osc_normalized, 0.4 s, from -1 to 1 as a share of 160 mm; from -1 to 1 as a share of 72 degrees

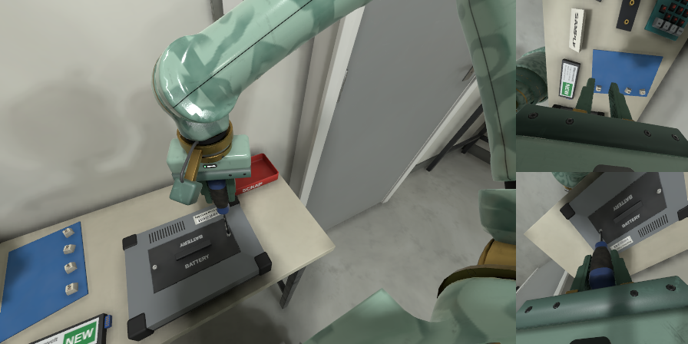R 401 -77 200, 6 -2 -100, 35 94 1, 29. L 443 360 169, 1 -1 -100, 100 0 1, 24. Base. Camera 165 -35 505, 61 -31 -73, -45 -89 0

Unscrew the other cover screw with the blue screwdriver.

[-0.005, 0.014, 0.000, -0.011, 0.002, 0.693, 0.99, 0.000, 0.000, 0.000, 0.000, 0.000, 0.000, 0.56, 0.000, 0.000, 0.000]
